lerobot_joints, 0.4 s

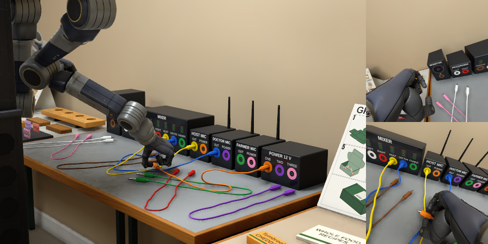R joints -95 52 146 104 19 -49 -58, 357 -111 10, 8 33 -94, 98 -21 0, 12, tips 17 28 106, 18 66 108, 6 43 74, -10 40 66, -22 39 60. L joints 92 7 -34 120 37 -89 -20, 356 420 212, 21 -14 -97, -92 -36 -15, 12, tips 17 -28 106, 17 -66 108, 6 -43 74, -10 -40 66, -21 -39 60. Torso joints 682. Base. Camera -682 -1476 504, 63 75 -20, 76 -64 0
{"right_j1.pos": -94.7, "right_j2.pos": 51.7, "right_j3.pos": 146.1, "right_j4.pos": 103.9, "right_j5.pos": 19.3, "right_j6.pos": -48.8, "right_j7.pos": -57.8, "right_grip.pos": 12, "right_thumb_x.pos": 16.9, "right_thumb_y.pos": 28.0, "right_thumb_z.pos": 106.5, "right_index_x.pos": 17.6, "right_index_y.pos": 66.3, "right_index_z.pos": 107.8, "right_middle_x.pos": 6.0, "right_middle_y.pos": 43.4, "right_middle_z.pos": 74.0, "right_ring_x.pos": -10.0, "right_ring_y.pos": 40.4, "right_ring_z.pos": 66.2, "right_little_x.pos": -21.6, "right_little_y.pos": 38.7, "right_little_z.pos": 59.9, "left_j1.pos": 92.1, "left_j2.pos": 7.4, "left_j3.pos": -34.5, "left_j4.pos": 119.8, "left_j5.pos": 36.9, "left_j6.pos": -89.5, "left_j7.pos": -20.0, "left_grip.pos": 12, "left_thumb_x.pos": 17.4, "left_thumb_y.pos": -28.1, "left_thumb_z.pos": 106.5, "left_index_x.pos": 17.5, "left_index_y.pos": -66.3, "left_index_z.pos": 107.8, "left_middle_x.pos": 6.2, "left_middle_y.pos": -43.2, "left_middle_z.pos": 74.2, "left_ring_x.pos": -9.9, "left_ring_y.pos": -40.1, "left_ring_z.pos": 66.1, "left_little_x.pos": -21.5, "left_little_y.pos": -39.2, "left_little_z.pos": 59.6, "t1.pos": 681.7, "forward.pos": 0.0, "left.pos": 0.0, "turn_left.pos": 0.0}

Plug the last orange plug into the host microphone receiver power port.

{"right_j1.pos": -94.7, "right_j2.pos": 51.2, "right_j3.pos": 146.2, "right_j4.pos": 102.9, "right_j5.pos": 19.8, "right_j6.pos": -48.2, "right_j7.pos": -58.2, "right_grip.pos": 12, "right_thumb_x.pos": 16.4, "right_thumb_y.pos": 27.3, "right_thumb_z.pos": 105.7, "right_index_x.pos": 17.6, "right_index_y.pos": 66.2, "right_index_z.pos": 107.8, "right_middle_x.pos": 5.7, "right_middle_y.pos": 43.7, "right_middle_z.pos": 73.5, "right_ring_x.pos": -10.1, "right_ring_y.pos": 40.4, "right_ring_z.pos": 66.2, "right_little_x.pos": -21.4, "right_little_y.pos": 38.7, "right_little_z.pos": 60.0, "left_j1.pos": 92.1, "left_j2.pos": 7.4, "left_j3.pos": -34.5, "left_j4.pos": 119.8, "left_j5.pos": 36.9, "left_j6.pos": -89.5, "left_j7.pos": -20.0, "left_grip.pos": 12, "left_thumb_x.pos": 17.5, "left_thumb_y.pos": -27.9, "left_thumb_z.pos": 106.6, "left_index_x.pos": 17.4, "left_index_y.pos": -66.4, "left_index_z.pos": 107.8, "left_middle_x.pos": 6.2, "left_middle_y.pos": -43.3, "left_middle_z.pos": 74.9, "left_ring_x.pos": -9.9, "left_ring_y.pos": -40.0, "left_ring_z.pos": 65.4, "left_little_x.pos": -21.1, "left_little_y.pos": -38.7, "left_little_z.pos": 59.0, "t1.pos": 681.7, "forward.pos": 0.2, "left.pos": 0.0, "turn_left.pos": 0.0}
